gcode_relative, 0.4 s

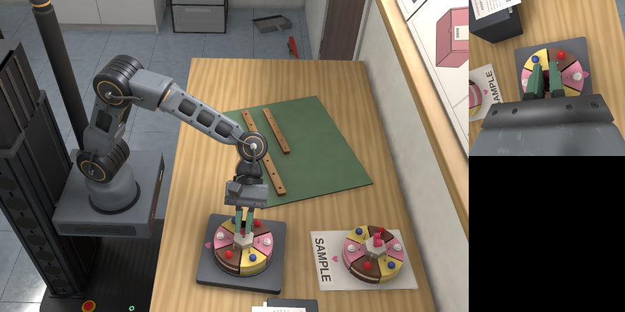R 463 -265 126, -7 -70 -71, -99 10 0, 12. Base. Camera 467 -886 1002, -3 70 -72, 100 4 0

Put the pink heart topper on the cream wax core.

G91 G1 X0.0 Y-0.2 Z-9.6 A-0.5 B0.0 C0.0 S9.3
